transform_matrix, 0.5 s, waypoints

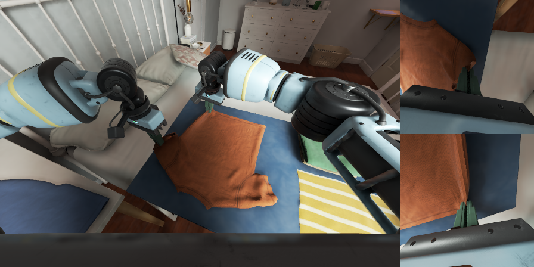R 670 -38 830, 17 0 -99, 46 88 8, 3. L 464 136 877, -6 -17 -98, 49 86 -18, 3. Base. Head 0 52. Camera 212 0 1232, 62 0 -78, 0 -100 0
right matrix: -0.871 0.460 0.170 0.670 0.467 0.884 0.004 -0.038 -0.149 0.083 -0.985 0.830; gripper: 0.003
left matrix: -0.872 0.486 -0.060 0.464 0.489 0.855 -0.171 0.136 -0.032 -0.179 -0.983 0.877; gripper: 0.003
base: 0.000 0.000 0.000
head: 0.000 0.899

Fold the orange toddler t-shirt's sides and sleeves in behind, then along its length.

right matrix: -0.866 0.454 0.211 0.664 0.483 0.869 0.109 -0.052 -0.134 0.196 -0.971 0.842; gripper: 0.005
left matrix: -0.886 0.464 0.003 0.444 0.464 0.886 -0.024 0.096 -0.014 -0.019 -1.000 0.907; gripper: 0.004
